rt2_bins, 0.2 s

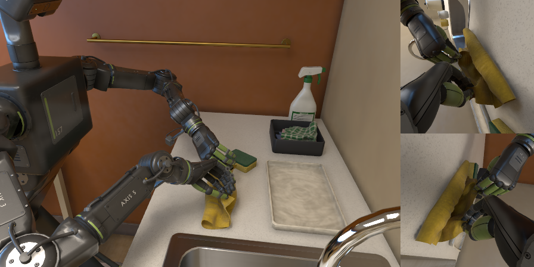R 552 -71 977, 78 -8 -62, 10 99 -1, 0, tips 16 45 122, 22 57 125, 4 55 125, -13 52 122, -28 54 109. L 550 62 977, 79 6 -61, -8 100 0, 0, tips 17 -44 122, 23 -57 126, 5 -53 124, -12 -51 121, -28 -52 109. Base. Camera 568 -702 1483, -12 88 -46, 99 13 0

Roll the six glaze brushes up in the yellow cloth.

0 122 128 129 128 119 128 255 128 128 128 128 128 128 128 128 128 128 128 128 128 128 128 122 128 128 129 121 128 255 128 128 128 128 128 128 128 128 128 128 128 128 128 128 128 128 128 128
